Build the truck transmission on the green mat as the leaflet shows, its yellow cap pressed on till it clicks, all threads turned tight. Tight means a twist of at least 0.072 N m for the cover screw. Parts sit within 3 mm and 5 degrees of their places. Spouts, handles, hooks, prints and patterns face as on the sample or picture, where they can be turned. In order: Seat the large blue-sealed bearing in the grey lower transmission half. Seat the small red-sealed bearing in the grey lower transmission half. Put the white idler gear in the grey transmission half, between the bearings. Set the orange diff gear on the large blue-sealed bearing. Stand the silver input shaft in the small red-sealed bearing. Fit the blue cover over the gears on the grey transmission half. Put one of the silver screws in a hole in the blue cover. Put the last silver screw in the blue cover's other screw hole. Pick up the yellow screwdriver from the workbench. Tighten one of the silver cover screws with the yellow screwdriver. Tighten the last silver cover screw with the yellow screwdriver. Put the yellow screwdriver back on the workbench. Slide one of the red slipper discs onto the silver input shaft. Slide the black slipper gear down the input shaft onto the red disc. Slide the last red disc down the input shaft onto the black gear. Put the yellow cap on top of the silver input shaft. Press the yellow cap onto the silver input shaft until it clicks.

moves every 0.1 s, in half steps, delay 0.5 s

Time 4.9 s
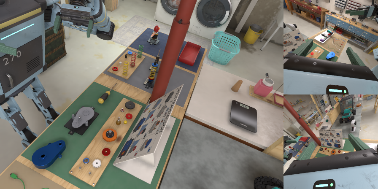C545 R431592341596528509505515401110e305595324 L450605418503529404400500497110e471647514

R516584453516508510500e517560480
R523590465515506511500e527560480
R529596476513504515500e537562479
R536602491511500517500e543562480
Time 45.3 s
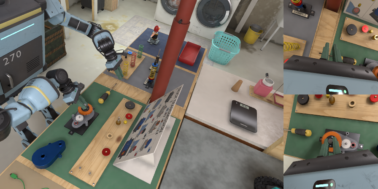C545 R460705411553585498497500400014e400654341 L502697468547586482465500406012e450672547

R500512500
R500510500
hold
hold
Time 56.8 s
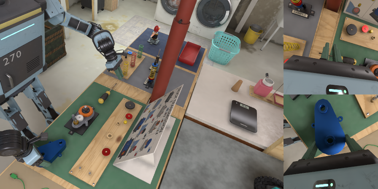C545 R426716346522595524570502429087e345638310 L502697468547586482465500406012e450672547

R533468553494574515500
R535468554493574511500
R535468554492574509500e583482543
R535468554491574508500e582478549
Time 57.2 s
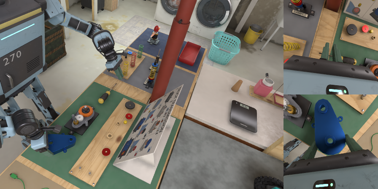C545 R434707359515598513522509403087e364635313 L502698468547586482465500406012e450672547

R533468553489574506500
R533470553487574503500
R535468554486574502500
R535466554486574499500
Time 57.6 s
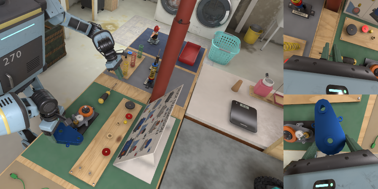C545 R442700371508600501467504406087e382633321 L502697468547586482465500406012e450672547

R536466553485572497500
R535468554482572494500
R535468554481572493500
R535476554480572491500e546462589
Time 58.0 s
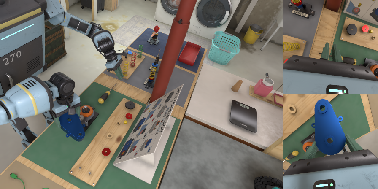C545 R448694381501600491426495433087e395630330 L502698468547587482465500406012e450672547

R532492551478568489500e540464592
R525528539484552490500e530500571
R518566524489534493500
R510564509495516497500
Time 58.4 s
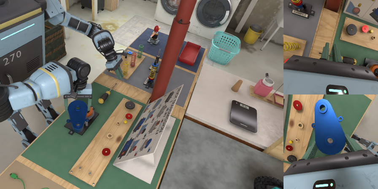C545 R456686393494598480402490484087e409627346 L502698468547586482465500406012e450672547

R503542503
R498522501
hold
hold
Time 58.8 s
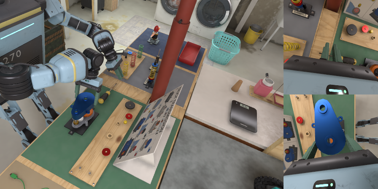C545 R463688405486594469407498536087e419625367 L502698469547587482465500406012e450672547

hold
R492498509500502500500
R484500521
R480510529
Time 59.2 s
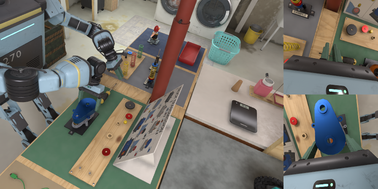C545 R464697405486594468408500540087e419628368 L502697468547586482465500406012e450672547

R482522528
R488534517
R497542505
R500538500
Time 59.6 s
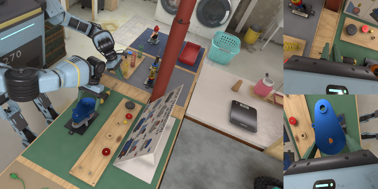C545 R463696407486594469409500541087e419628368 L502698468547586482465500406012e450672547

R500528500
R501524502
R500524500
R500524500
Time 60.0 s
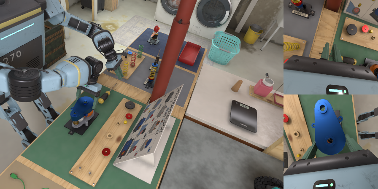C545 R460702412486594468409500540087e420631371 L502698468547586482465500406012e450672547

R502522499
R502522499
R500520500
R500512500
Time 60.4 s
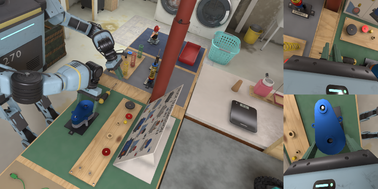C545 R460710412486594468408500540087e420636372 L502697468547586482465500406012e450672547

hold
hold
R500504500502502499517
hold
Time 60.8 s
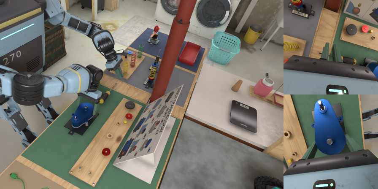C545 R460714412486594468409500540087e420638373 L502698468547586482465500406012e450672547

R502502499499500498500
hold
R500484500
R500458500
R501440489503492500460
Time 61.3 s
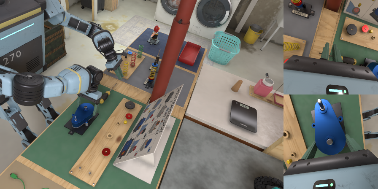C545 R460715412485594469409499541102e420639373 L502698468547587482465500406012e450672547

R501434470506480501460
R504450442508462501460
R507482414510442500460
R508506397510432500460
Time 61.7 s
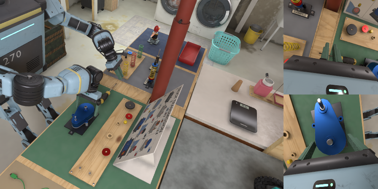C545 R460712412486594469409500541104e420637372 L502698468547586482465500406012e450672547

R510512393509428498466
R510512393505428496500
R508512394502428496500
R511512395501426494500e432492424
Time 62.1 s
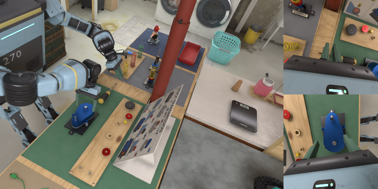C545 R461701405491595471403499526072e418630363 L502697468547586482465500406012e450672547

R511512395496426493500e430492431
R510512393492428491500e429500439
R508512394491428489500e430504447
R509512399488432489500e435504456
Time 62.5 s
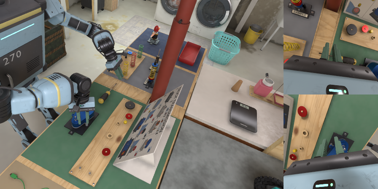C545 R463704378510597477406502466024e402628337 L502698468547586482465500406012e450672547

R509518404485436489500e443510466
R508524428487452490500e461514478
R503532463493476495500e485516492
R501532492499492498500
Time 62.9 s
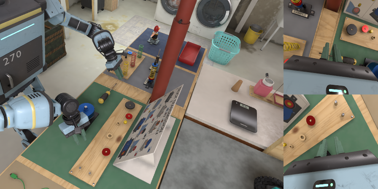C545 R465706355527595485438505421024e386627324 L502697468547586482465500406012e450672547

hold
hold
R500500500
hold
